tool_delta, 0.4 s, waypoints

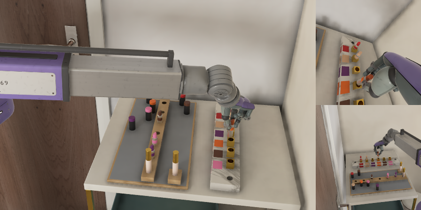R 220 697 952, -1 100 0, 70 0 71, 8, tips 15 37 121, 23 60 122, 6 59 123, -8 29 65, -17 31 56. Base. Camera 1619, 0 55 83, 100 0 0

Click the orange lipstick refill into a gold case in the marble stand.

R494500501500499500492t500513495i499494498m500492496r500500499l500500501 B500500500
